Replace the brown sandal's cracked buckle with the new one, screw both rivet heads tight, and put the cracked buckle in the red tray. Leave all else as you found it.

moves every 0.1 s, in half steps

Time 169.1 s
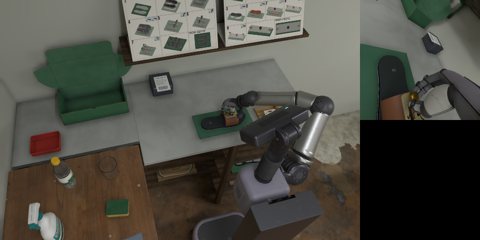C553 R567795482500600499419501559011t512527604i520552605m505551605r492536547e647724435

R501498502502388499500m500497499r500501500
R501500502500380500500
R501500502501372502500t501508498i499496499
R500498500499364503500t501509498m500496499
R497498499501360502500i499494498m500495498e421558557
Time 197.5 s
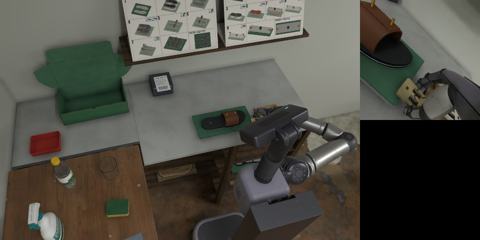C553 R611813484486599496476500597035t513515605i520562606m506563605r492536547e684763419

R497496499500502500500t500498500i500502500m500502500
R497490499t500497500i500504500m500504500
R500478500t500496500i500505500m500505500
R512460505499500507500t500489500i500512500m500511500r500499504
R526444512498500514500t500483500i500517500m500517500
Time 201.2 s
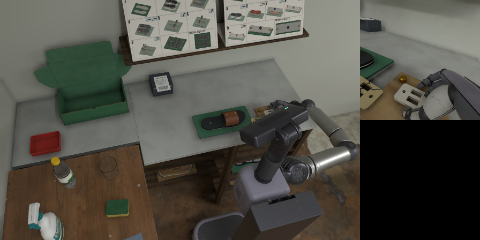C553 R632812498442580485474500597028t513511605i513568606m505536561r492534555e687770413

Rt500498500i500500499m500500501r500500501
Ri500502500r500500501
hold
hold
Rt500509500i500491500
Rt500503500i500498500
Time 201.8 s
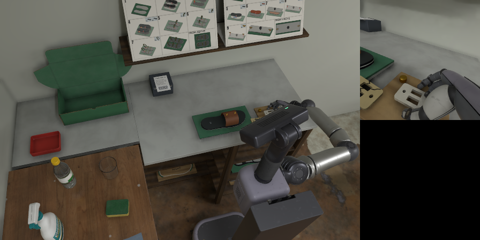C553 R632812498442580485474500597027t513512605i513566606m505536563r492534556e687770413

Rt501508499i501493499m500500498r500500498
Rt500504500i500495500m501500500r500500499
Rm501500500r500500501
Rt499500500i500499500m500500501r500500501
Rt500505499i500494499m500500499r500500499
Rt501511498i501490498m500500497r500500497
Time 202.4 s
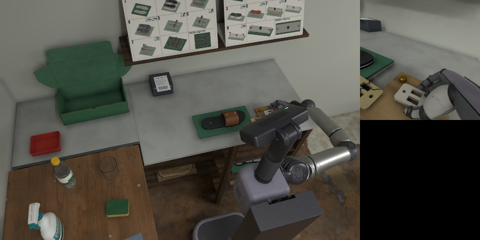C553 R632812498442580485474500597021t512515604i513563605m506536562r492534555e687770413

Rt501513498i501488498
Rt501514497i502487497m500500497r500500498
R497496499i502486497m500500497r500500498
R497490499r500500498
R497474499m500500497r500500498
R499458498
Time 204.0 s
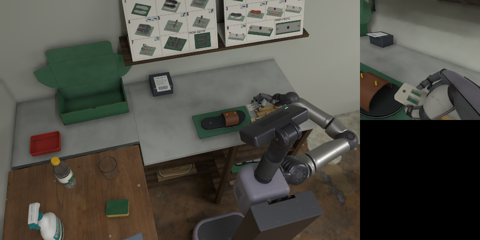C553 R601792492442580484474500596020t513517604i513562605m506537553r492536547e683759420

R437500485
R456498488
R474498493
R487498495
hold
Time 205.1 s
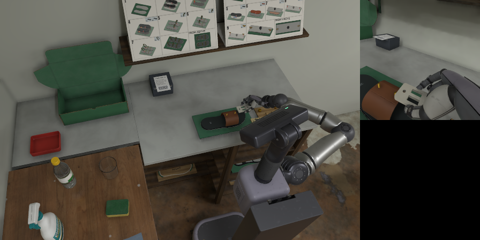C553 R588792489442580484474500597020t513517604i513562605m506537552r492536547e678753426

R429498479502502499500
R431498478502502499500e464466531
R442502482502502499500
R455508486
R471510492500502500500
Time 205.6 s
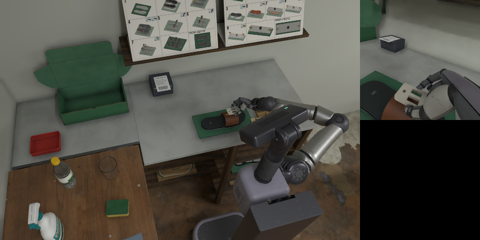C553 R575793485442580486475499597020t513517604i513562605m506537552r492536547e671746432

R484510495
hold
R496504497
hold
hold
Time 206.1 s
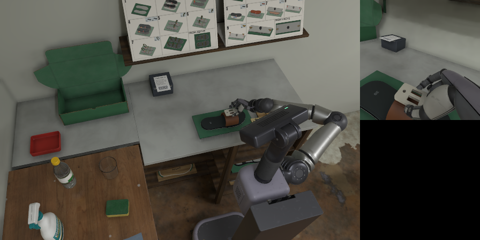C553 R573794485442580486476499597020t513517604i513562605m506537552r492536547e670745433

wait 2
R499500498502500499500
R499502498
R499506498
R497510499
R497512499
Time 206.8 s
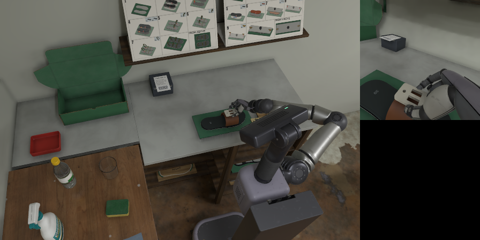C553 R573795484442581487476499597020t513517604i513562605m506537552r492536547e670746433

R497512499
R499512498
R499512498
R499510498
hold
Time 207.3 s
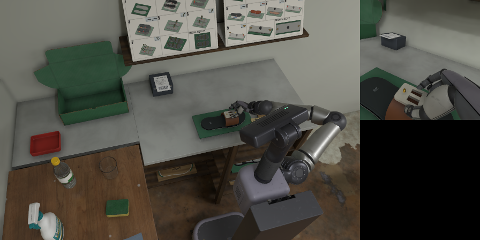C553 R573798484442581487476499597020t513517604i513562605m506537552r492536547e669746434

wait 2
Rt501507499i501493499
R497500499500502500500t499500500i500499500
R497498499t500498500i500501500
R497496499t500497500i500503500
R499484498t500496500i500504500
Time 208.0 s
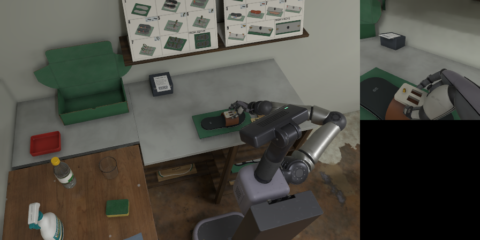C553 R573798484442580487477499597024t513514604i513565605m506537552r492536547e669746434

R501470497t500492500i500508500m500499502r500499502
R508452494498498501500t500485500i500515500m500500505r500499504
R515442490498496501500m500500506r500500505
R519448488498496501500t500491500m500501506r500499505
R516462488498496501500t500496500m499500505r500499505
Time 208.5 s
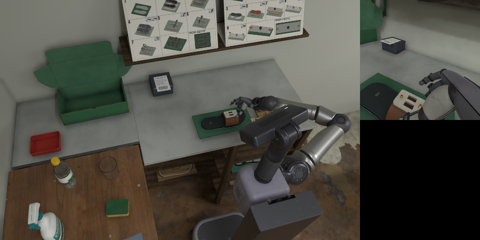C553 R576788483442580485475500597047t513499604i513580606m506537559r492535552e672745430

R509480491
R503490496500498500500i499501500m500499502
R499496498r500500501
Rm500500501
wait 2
Ri501500500m500500501
Rt500498500i502502500m500501510
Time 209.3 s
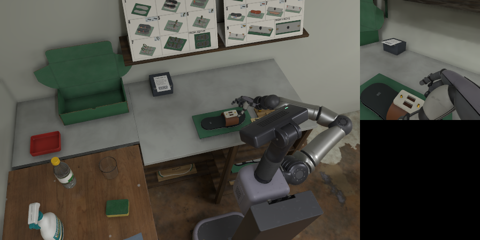C553 R577787482442580485474500597048t513498604i512581606m505537562r492534555e674746429

Rt500495499i505506499m499512529
Rt500493499i506507499m499531539
Rt500493499i506506499m500548532
Rm501538515
Rm501524503
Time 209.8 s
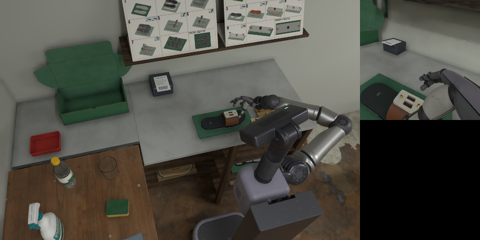C553 R577787482442580485474500597080t513490603i520589604m504578606r492534555e674746429

Rm501512499
hold
R503500501501498497500t500508501i500492501m500489500
R513502507502496490500t500512501i500488501m500488500
R529504517505492482500t500515501i500487500m500488500
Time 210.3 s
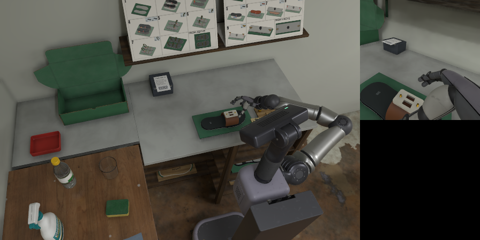C553 R578787483444581484473500596072t513496604i520582606m505580605r492534555e674746429

R549506527508486476500t500513500i500489500m500488500
R573510540510482471500t500512500i500488500m500489500
R597514552513480467500t500505500i500498500m500497500
R613518560513480467500t500509500i499496500m500497500r500500498
R619522564514482466500t500501500i500499500m500499500r500500501
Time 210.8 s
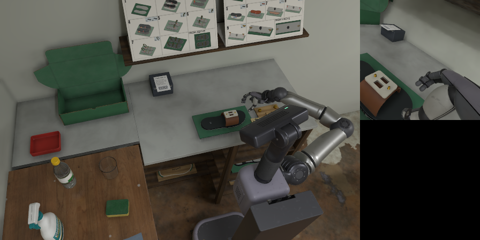C553 R595790492463592485462500592046t513510604i520570605m505569605r492534555e676749427

R612528558514482466500t500504500i500496500m500496500r500500499e513526494
R596536550516480465500t499500500r500500501
R572544538517480467500t500504500
R546550526520480468500t500499500
R524546513517482471500t500499500
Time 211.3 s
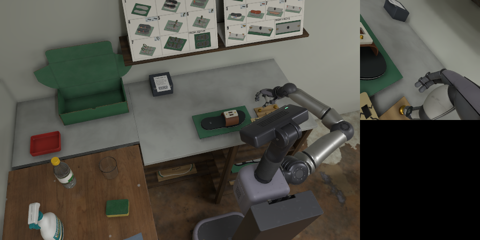C553 R616798503488599493449500586039t513514605i520566605m505565605r492534555e678753426

R509536504514486475500
R500522500510490484500
hold
hold
R499500498502500499500
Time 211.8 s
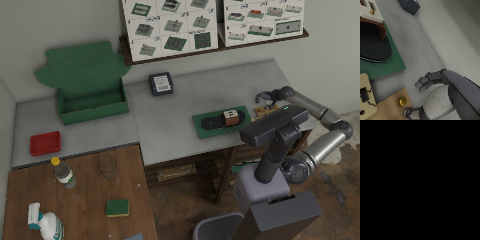C553 R617804504500600500443500582040t512513605i520566605m505565605r492534555e677753427

hold
hold
hold
R498510496t500504500i500496500m500496500
R500522496t500505500i500495500m500495500
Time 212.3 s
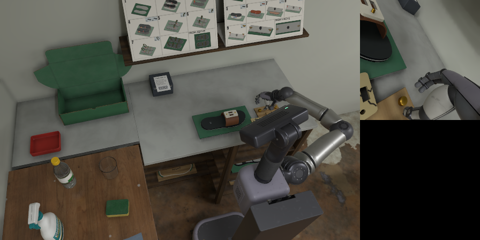C553 R617805504500600500443500582037t512514605i520564605m505564605r492534555e677753427

R500538496t500505500i500495500m500495500
R500544496t500504500i500495500m500496500
R499538498i500498500m500499500
R499526498t501507499i500496499m500496499r500500499
R499514498t500501500i500499500m500499500r500500501
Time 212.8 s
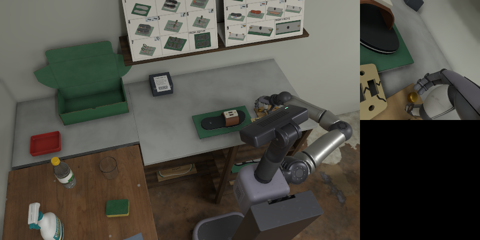C553 R618812503500600500443500582024t513521604i520558605m505558605r492534555e678755427

Rt500505499i500497499m500497499r500500499
Rt500498500i500501500m500501500r500500501
Rt500499500
R497498499
hold
Rt500504500i500496500m500496500
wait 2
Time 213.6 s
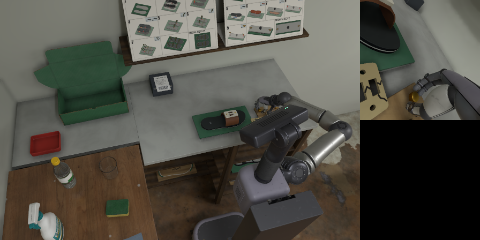C553 R618813503500600500443500582020t513523604i520556605m505556605r492534556e677755428

Rt500503500i500496500m500496500
Rt500503500m500496500
Ri500496500
Rt500499500i500501500m500501500
Rt500504499i499499500m500499500r500500499
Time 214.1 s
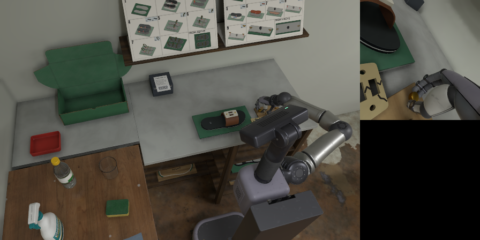C553 R618813503500600500443500582015t513525604i520553605m505553605r492534556e677755428

Rt500507498i499498499m500498499r500500497
hold
Ri500496499m500496499
Rr500500498
R499494498t501506499r500500498
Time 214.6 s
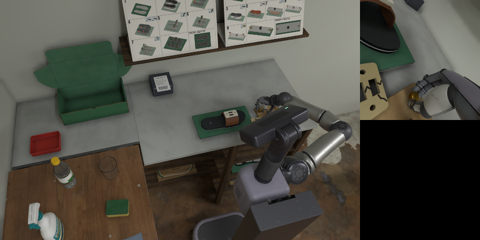C553 R618813503500600500443500582012t513527604i520552605m505551605r492534552e677755428

R499486498t501507498i499496499r500500498
R497472499500490500500m500496498r500500498
R497454499500474500500t501508498i499495499r500500498
R497432499499448498500r500500498
R497410499499422498500r500501498
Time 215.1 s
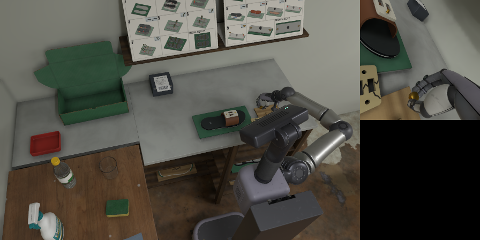C553 R618804503501600500428501570011t513527604i520552605m505551605r492534549e677754427

R478398491500402500500t501509498r500501498
R445396478501392502500t501510497e452472548
R408414463501388502500i499495498m500496499r500501499
R376448452500388500500r500501499
R359480445500388500500
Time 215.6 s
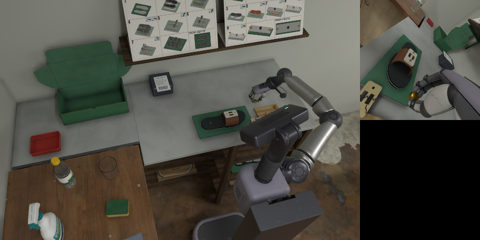C553 R602787497501600500400501497011t513528604i520552605m505551605r492536547e667748437

R353498443498390501500
R361502444498390501500
R374502449498390501500e371506564
R393502455498390501500
R412502463499392503500
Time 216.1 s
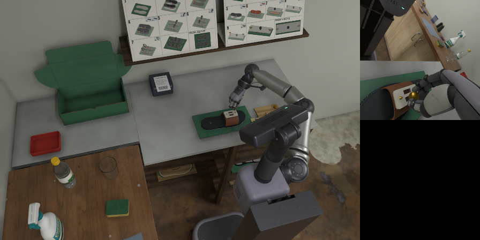C553 R575787487501600500434500424011t513528604i520552605m505551605r492536547e641746452

R435502472501402502500
R454500478500418500500
R473500487500444500500
R487498491500470500500
hold
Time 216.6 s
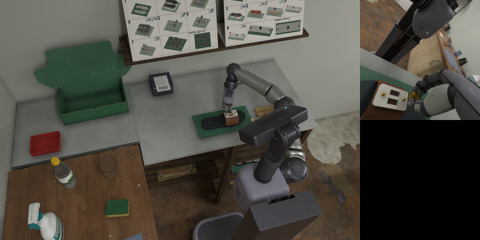C553 R567788483500600499477499403011t513528604i520552605m505551605r492536547e621748455

hold
R499498498
hold
R499500498
R499506498
R501514497
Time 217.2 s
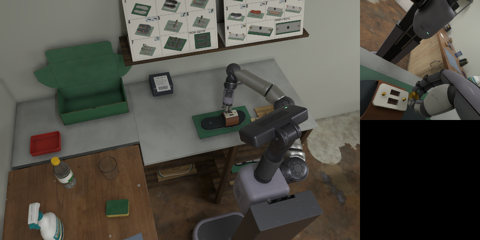C553 R567788483500600500477500403011t513528604i520552605m505551605r492536547e621748455

R502522499
R502524499
R500520500
R499514498502498499500
R498508496
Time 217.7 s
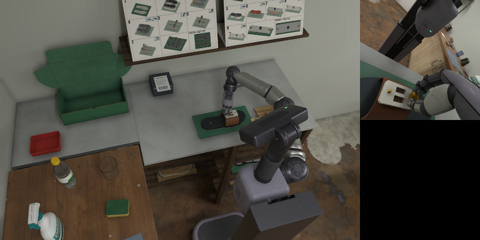C553 R567793484500600500477500403011t513528604i520552605m505551605r492536547e622749456

R496504496
R496502496
hold
R497502495m499495498
hold
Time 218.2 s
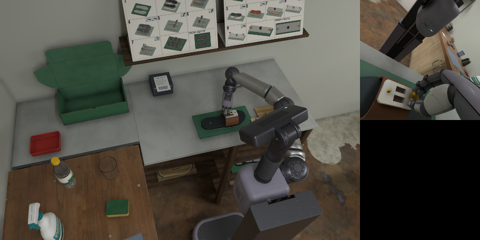C553 R567794483500600500478500402011t513528604i520552605m505551605r492536547e621750456

R498502496
R499504498
hold
R500506500
hold
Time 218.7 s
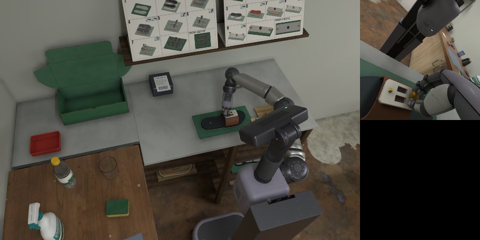C553 R567795483500600500478500402010t513528604i520552605m504550605r492536547e622750456

hold
hold
R499500498500534500500
R500500500500570500500
R502500499500606500500e599490484
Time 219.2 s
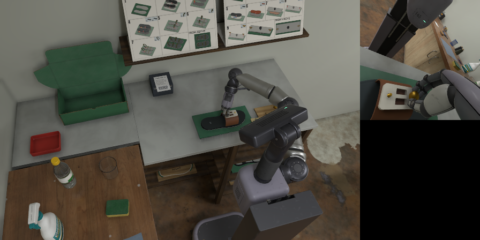C553 R567795483501600500455501411010t513528604i520552605m504550605r492536547e626749456

R502500499500626500500
R500500500501636502500
R499500498501640502500
R499500498501640502500
R499500498501640502500e557428438
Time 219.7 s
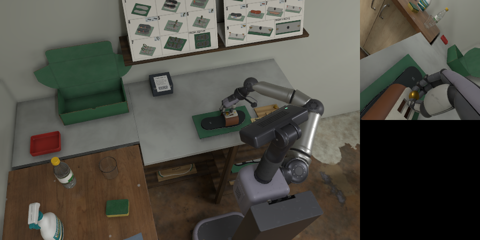C553 R567795483502600500400502491010t513528604i520552605m504550605r492536547e648742447

R496500497502636504500
R496500496502630504500t500509497m501496498e453360418
R496500496500622504500
R496498497499618503500
R499498498500618500500e296376373
